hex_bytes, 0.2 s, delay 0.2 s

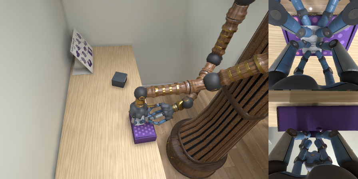R 151 1005 668, -89 43 -17, -17 -65 -74, 25, tips 0 -26 177, 23 3 176, 0 19 177, -20 0 176. L 72 1018 657, 0 100 0, 82 0 -57, 30, tips 0 25 179, 25 0 179, 0 -24 179, -24 1 179. Base. Camera 1107, 3 73 68, 100 -5 0

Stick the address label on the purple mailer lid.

81F7D676C800800800E2B8008008008008008008007EE7F98008008008088017FB800800800CDE8008008008008008008008008007F17F7801800800800
